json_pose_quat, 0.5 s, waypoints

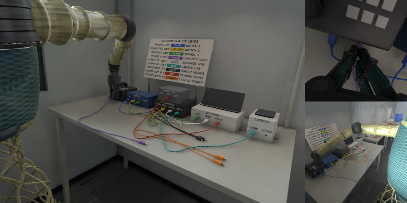R 799 304 831, 0 1 -100, 6 -100 -1, 9. Base. Camera -68 -806 1188, 73 62 -27, 66 -75 4
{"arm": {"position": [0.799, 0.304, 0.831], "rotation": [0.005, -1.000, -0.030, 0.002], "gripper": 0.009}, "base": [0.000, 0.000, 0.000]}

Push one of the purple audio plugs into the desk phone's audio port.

{"arm": {"position": [0.815, 0.305, 0.831], "rotation": [0.005, -1.000, -0.029, 0.001], "gripper": 0.000}}
